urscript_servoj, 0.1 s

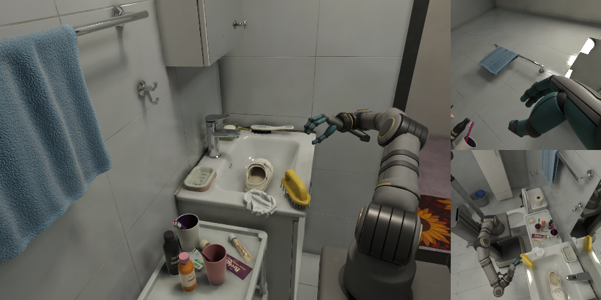R joints 105 62 32 57 57 115 -109, 229 -390 1051, 66 56 -50, 41 29 86, 35, tips 13 15 104, 18 63 105, 4 63 105. Torso joints 526. Camera 198 528 1512, 29 -83 -48, -95 -29 -7
servoj([1.8309, 1.0835, 0.5590, 1.0006, 0.9870, 2.0129, -1.9083])
rq_move(143)
set_thumb([0.013, 0.015, 0.104])
set_index([0.018, 0.063, 0.105])
set_middle([0.004, 0.063, 0.105])
set_torso([0.526])

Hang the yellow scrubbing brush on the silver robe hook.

servoj([1.8940, 1.3562, 0.7472, 0.8611, 0.8030, 2.0227, -1.9285])
rq_move(144)
set_index([0.018, 0.063, 0.106])
set_middle([0.003, 0.063, 0.105])
set_torso([0.525])
